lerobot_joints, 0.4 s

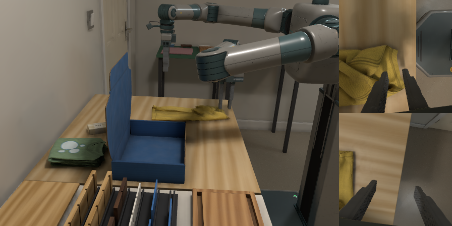R joints 92 34 -88 89 -89 93 -125, 668 -196 165, 0 0 -100, 0 -100 0, 79. L joints 79 16 -94 128 77 -91 28, 390 1 46, 0 0 -100, -99 -10 0, 30. Torso joints 698. Base. Camera 581 1382 557, 4 -93 -37, -100 -5 3
{"right_j1.pos": 92.1, "right_j2.pos": 33.9, "right_j3.pos": -88.1, "right_j4.pos": 88.8, "right_j5.pos": -88.6, "right_j6.pos": 93.2, "right_j7.pos": -124.9, "right_grip.pos": 61, "left_j1.pos": 78.6, "left_j2.pos": 15.9, "left_j3.pos": -94.1, "left_j4.pos": 127.7, "left_j5.pos": 76.7, "left_j6.pos": -91.1, "left_j7.pos": 28.0, "left_grip.pos": 23, "t1.pos": 698.3, "forward.pos": 0.0, "left.pos": 0.0, "turn_left.pos": 0.0}

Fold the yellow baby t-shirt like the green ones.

{"right_j1.pos": 92.1, "right_j2.pos": 33.9, "right_j3.pos": -88.1, "right_j4.pos": 88.8, "right_j5.pos": -88.6, "right_j6.pos": 93.2, "right_j7.pos": -124.9, "right_grip.pos": 61, "left_j1.pos": 82.2, "left_j2.pos": 15.0, "left_j3.pos": -89.2, "left_j4.pos": 123.0, "left_j5.pos": 82.8, "left_j6.pos": -93.1, "left_j7.pos": 35.8, "left_grip.pos": 23, "t1.pos": 698.2, "forward.pos": 0.0, "left.pos": 0.0, "turn_left.pos": 0.0}
